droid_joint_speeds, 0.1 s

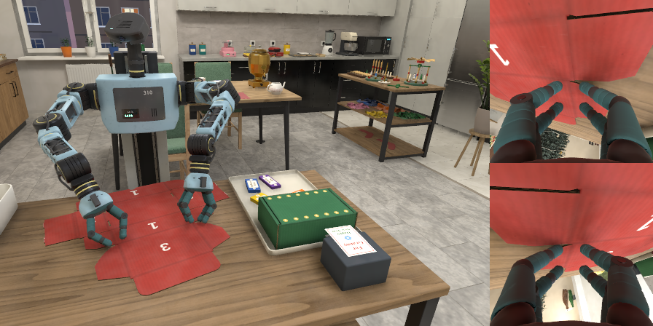R joints 78 16 -79 42 87 -46 -88, 738 -87 829, 52 40 -75, -39 90 21, 24, tips 18 -19 131, 19 20 131, -19 20 131, -19 -20 131. L joints 102 20 -125 61 108 -42 -43, 690 137 827, 44 -17 -88, -11 96 -25, 23, tips 18 19 130, 19 -20 131, -19 -21 131, -19 21 131. Torso joints 585. Base. Camera 1531 31 1371, -88 27 -40, 28 96 2

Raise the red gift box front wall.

[0.18, 0.40, -0.32, 0.83, 0.03, -0.47, 0.92, 0.77, 0.000, 0.000, 0.000, 0.000, 0.000, 0.000, 0.000, 0.000, 0.000, 0.000, 0.000, 0.000, 0.08, 0.34, 0.16, 0.68, -0.39, 0.04, 0.09, 0.76, 0.004, 0.019, 0.001, 0.000, 0.000, 0.000, 0.000, 0.000, 0.000, 0.000, 0.000, 0.000, 0.003, 0.000, 0.000, 0.00]
